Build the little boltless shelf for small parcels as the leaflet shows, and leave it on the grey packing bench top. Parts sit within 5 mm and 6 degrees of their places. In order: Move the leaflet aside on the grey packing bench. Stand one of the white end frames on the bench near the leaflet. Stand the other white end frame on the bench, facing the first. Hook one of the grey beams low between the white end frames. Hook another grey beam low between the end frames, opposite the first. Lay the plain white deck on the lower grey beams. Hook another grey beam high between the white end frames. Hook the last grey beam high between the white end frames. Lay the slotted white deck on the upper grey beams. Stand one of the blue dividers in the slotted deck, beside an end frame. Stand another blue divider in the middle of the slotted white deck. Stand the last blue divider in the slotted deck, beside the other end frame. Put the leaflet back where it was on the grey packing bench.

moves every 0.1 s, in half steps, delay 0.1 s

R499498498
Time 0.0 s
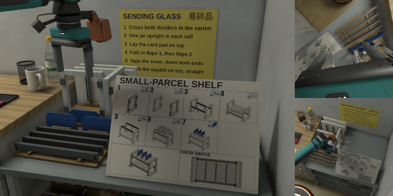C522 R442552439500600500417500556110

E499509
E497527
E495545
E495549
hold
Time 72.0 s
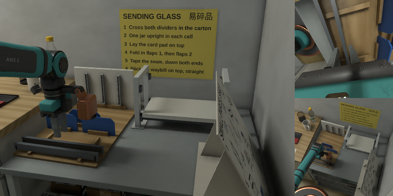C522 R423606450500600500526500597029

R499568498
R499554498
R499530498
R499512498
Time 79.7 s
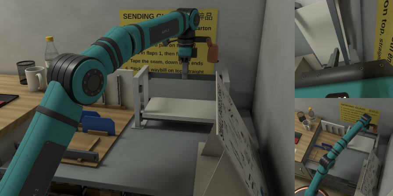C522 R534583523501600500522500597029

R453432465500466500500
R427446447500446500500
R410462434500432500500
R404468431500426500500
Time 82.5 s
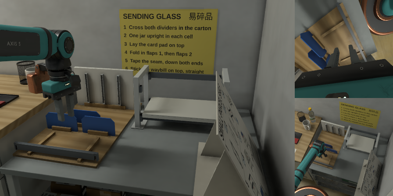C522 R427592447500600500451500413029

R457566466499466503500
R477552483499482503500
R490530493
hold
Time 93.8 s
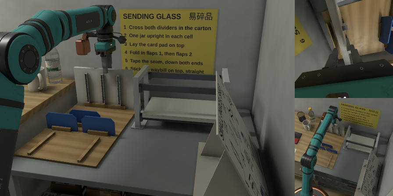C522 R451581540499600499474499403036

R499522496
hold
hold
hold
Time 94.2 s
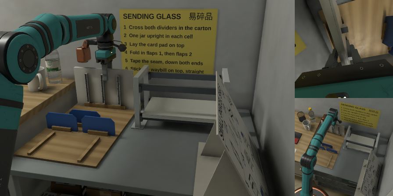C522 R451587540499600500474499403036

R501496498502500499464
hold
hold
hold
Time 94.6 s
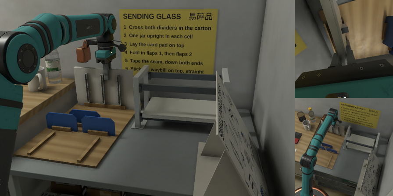C522 R451587540500600500474500403015

R499484498
R499464498
R499448498500500500500
R499446498
R499460498
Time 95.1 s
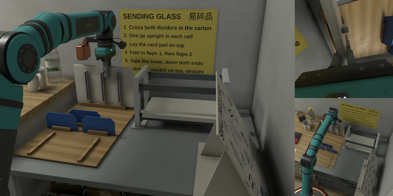C522 R451583540500600500474500403015

R501476498
R501488496
hold
hold
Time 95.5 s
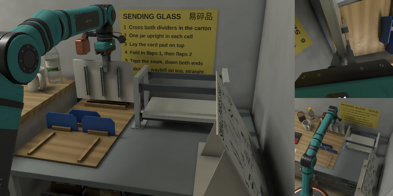C522 R451579540500600500474500403015

hold
R498462492504500499500
R496426486510500497500
R496380478516500498500
R494358470520500497500
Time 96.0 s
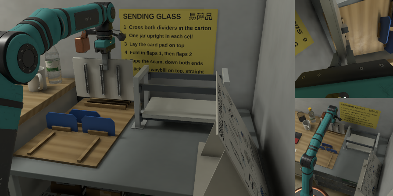C522 R451574539500600502474502403015

R496346468524500496500
R494344462526502495500
R502358454524516498500
R512378445521532501500
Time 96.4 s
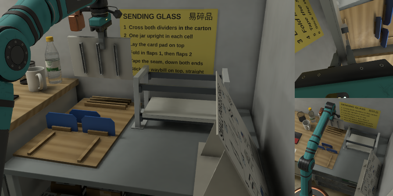C522 R450546534503599517474517405015

R526418438514552506500
R535450437508562512500
R542476437503570516500
R542482438501572518500
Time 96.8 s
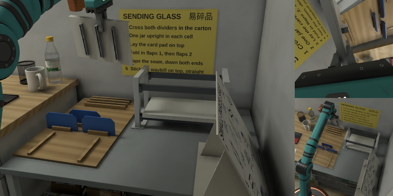C522 R453533525506597524450523417015

R543484437502572519500
R543482439503572517500
R545484442503572518500
R547484445504572517500
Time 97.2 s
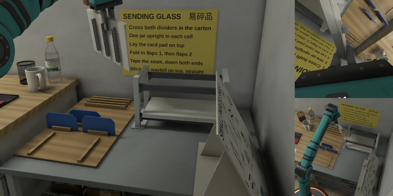C522 R461530514505597522417516447015

R550486449505572518500
R551488452507572517500
R553490459506572518500
R555490462508572519500
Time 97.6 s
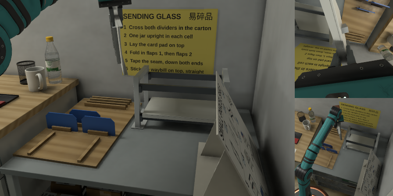C522 R470529506504597522401506488015

R558492466508572518500
R561494469510572519500
R562496474510570518500
R564498478510570518500
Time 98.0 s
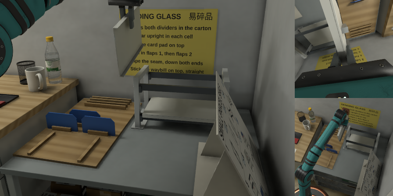C522 R481528500503597526408492537015

R567500482510570517500
R568502485511572519500
R569502488513570517500
R572502492514570517500
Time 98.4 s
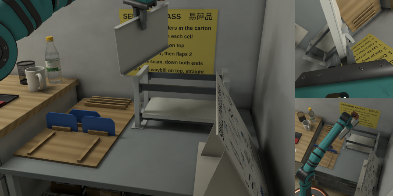C522 R491528497503595530429481568015

R573502496516568518500
R575502502516568520500
R578502511519568521500
R579504522519566522500
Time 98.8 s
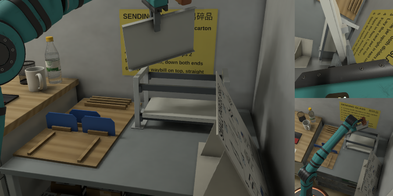C522 R504529496506593536467468589015

R578508532521562522500
R573516540522554519500
R561532545520540512500
R542542547519526507500
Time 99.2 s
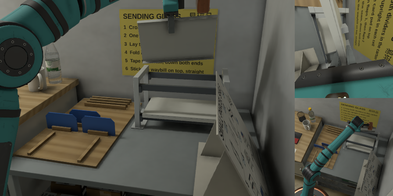C522 R518532501509590544507456589015

R523548543514514502500
R511544535510506500500
R503534524508500498500
R499522513
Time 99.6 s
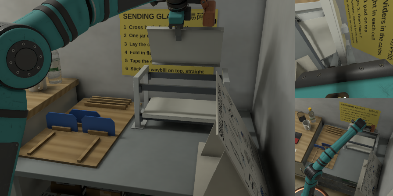C522 R525541510512585551520448583015

R497510505
hold
R498498498
R500496498502500498500
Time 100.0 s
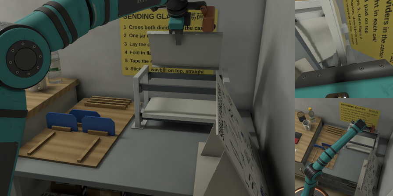C522 R525543511512585552519447582015

hold
hold
R497504495510500498500
R496514493518500496500
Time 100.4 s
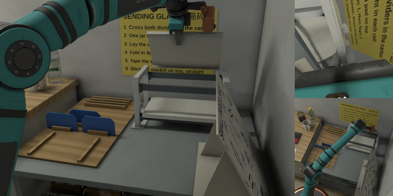C522 R525544511512584553519446582015

R495528487525500494500
R495540485527502494500
R496560480527502494500
R496572480527502494500
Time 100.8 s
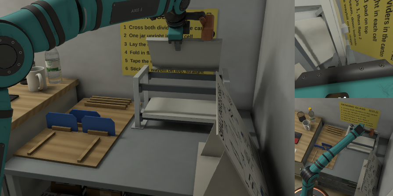C522 R524549510515576564517435574015

R495570477529500493500
R492556475533500492500
R491542471537500490500
R491532469539500489500
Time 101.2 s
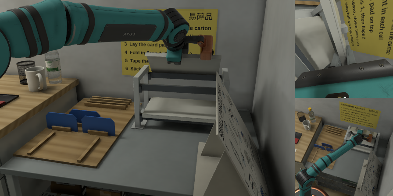C522 R524561506517562577514421560015

R491528469539500491500
R491526469537500492500
R493524469533500493500
R491522469529500494509
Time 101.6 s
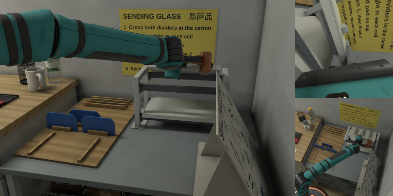C522 R523567501521541589509409540015

R493518471523500495500
R494512473520500496500
R494506475516500496500
R493504477512500497500
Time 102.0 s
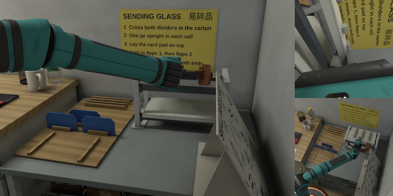C522 R522570496522527594506404526016

R495500485
R496500491502500500510
R497496497500500500508
R497496497
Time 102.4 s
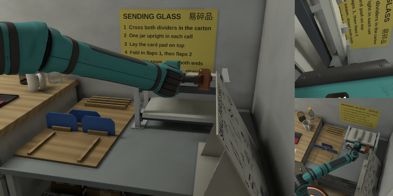C522 R521571494522523595506403522025

hold
R497498497
R495498487498500500500
R492500473496500501500
R490498459490500502500
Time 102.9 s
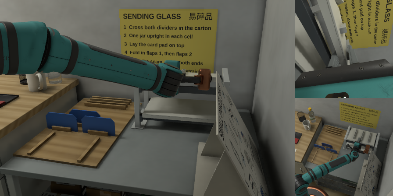C522 R521571493522523595506403522024

R489500453484500504500
R488502460477500506500
R491508471475500506505
R494512483477500505500
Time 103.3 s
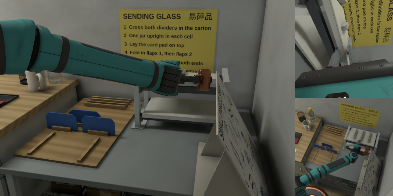C522 R519571486522531593507405530024

R498516490484500502500
R497518495490500500500
R497520497
R497516497
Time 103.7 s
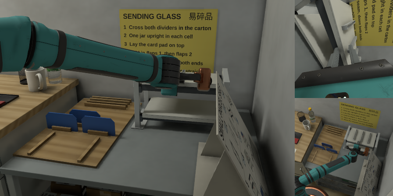C522 R519575484521542588509409541029

R497510497
R497504495
R496502491
R494500483
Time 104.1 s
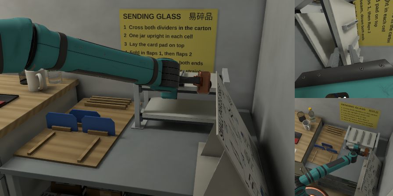C522 R519577484521542588510409541029

R495498479
R496496482
hold
hold
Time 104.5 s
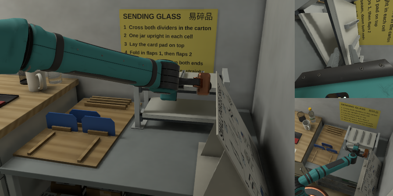C522 R518577481521542588510409541029

hold
R498498498
hold
R496498499
R494498501
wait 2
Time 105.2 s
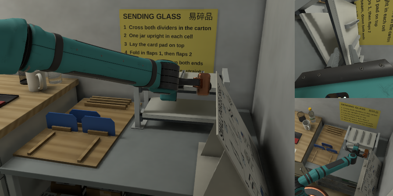C522 R518577481521542588510409541029

R500498498
hold
R495496495
R474488485494500501500
R447482475484500503497
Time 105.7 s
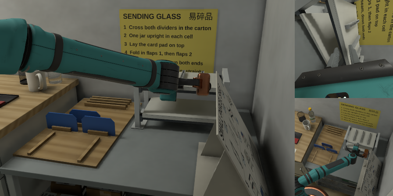C522 R518577481521542588510409541029

R419490477470502505500
R405504486459502507500
R397520498451504509500
R398524500449504509500
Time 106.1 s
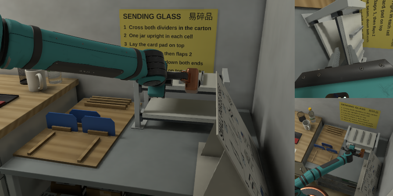C522 R506576477520555581512416554026

R397524498448504507500
R396522495448504508500
R398522494448504508500
R396522495449504509500
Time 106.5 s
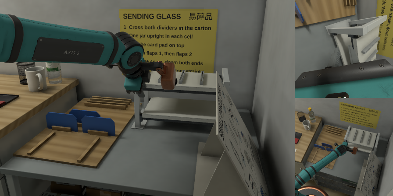C522 R488581478519578560518437576026

R396520495449504510500
R396522493449504510500
R396524494448504508500
R398530494449502509500
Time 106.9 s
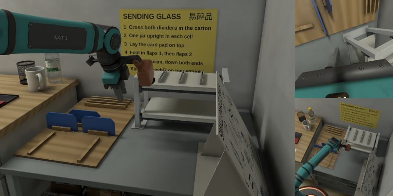C522 R470585477516593533523464590026

R404542495451502510500
R416554494457502511500
R439558495471502507500
R464552495483500505500
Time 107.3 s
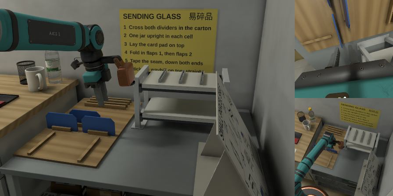C522 R454591476512599505526492596026

R484532496
hold
R499500498501500502500
hold
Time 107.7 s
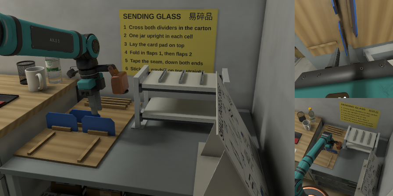C522 R449599476510599497526500597026

hold
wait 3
R502498499
hold
hold
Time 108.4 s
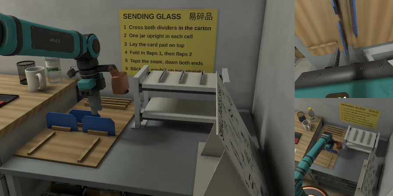C522 R449598476509600498526500597026

hold
hold
R499526498
R499552498
R499566498
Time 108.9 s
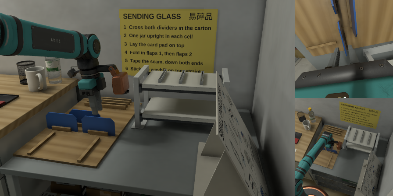C522 R449599476510600498526500597026

R499554498
R499530496
hold
hold
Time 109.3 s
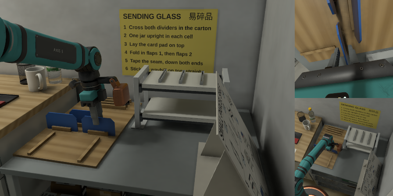C522 R449610476509600497526500597026

hold
R499496498500500500474
hold
hold
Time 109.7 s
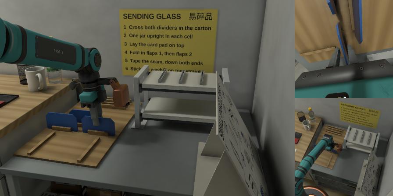C522 R449610476509600497526500597012

R499498498
R499486498
R499466498
R499450498
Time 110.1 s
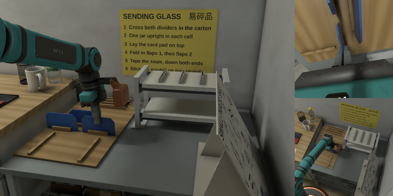C522 R449609476509600497526500597003

R499448498
R499462498
hold
hold
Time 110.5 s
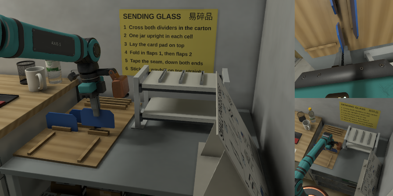C522 R449601476510600497526500597003

hold
R522470496500490500500
R544440495499478502500
R573402494499464502500
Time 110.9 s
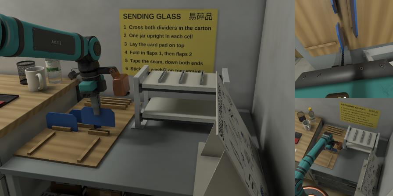C522 R451599476510600498523500597003

R589384494498456502500
R598374495498452502500
R602374494498450502500
R608382500498446502500
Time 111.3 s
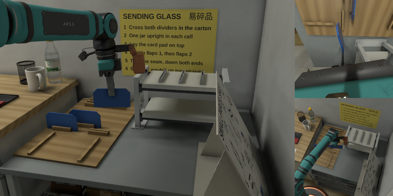C522 R466579475508600499497501600003

R616390507498442502500
R627406518497438504500
R635422528497436503500
R643442539499434504500
